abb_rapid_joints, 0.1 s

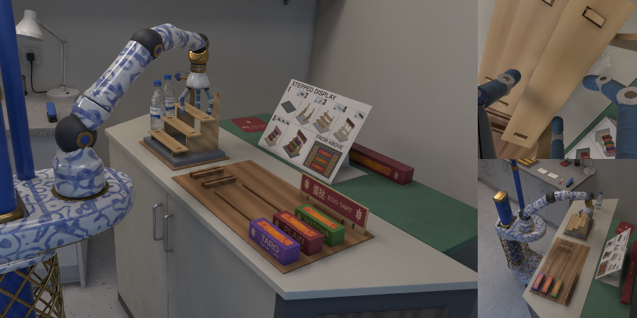R joints -10 42 25 64 -17 78 34, 579 227 159, 0 0 -100, 100 -2 0, 85, tips 0 -60 146, 39 23 146, -39 23 147. Torso joints 581. Base. Camera -254 -1222 675, 54 75 -39, 82 -56 6
MoveAbsJ [-10.4,41.9,24.9,63.6,-16.7,78.0,34.2], vmax, fine, tool0;
g_MoveTo 84.8;
Set_thumb [0.0,-60.2,146.3];
Set_index [39.0,23.2,146.2];
Set_middle [-39.4,22.9,146.5];
Set_torso [581.1];
Set_base [0.0,0.0,0.0];

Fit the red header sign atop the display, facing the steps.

MoveAbsJ [-10.6,41.8,24.9,61.2,-16.5,80.4,33.7], vmax, fine, tool0;
g_MoveTo 76.1;
Set_thumb [0.0,-51.2,146.3];
Set_index [34.5,19.7,146.2];
Set_middle [-34.9,19.9,146.5];
Set_base [0.2,-0.1,0.0];
